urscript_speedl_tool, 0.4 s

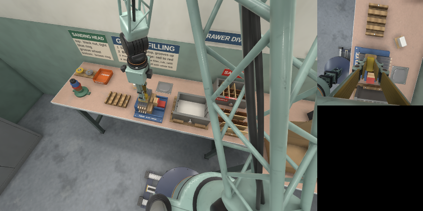R -92 627 463, 0 100 0, 24 0 97, 24. Camera 761, 0 85 53, 100 0 0

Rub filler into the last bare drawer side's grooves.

speedl(in_tool([-0.001, -0.042, 0.001, -0.10, 0.00, 0.00]), a=5)
rq_move(238)
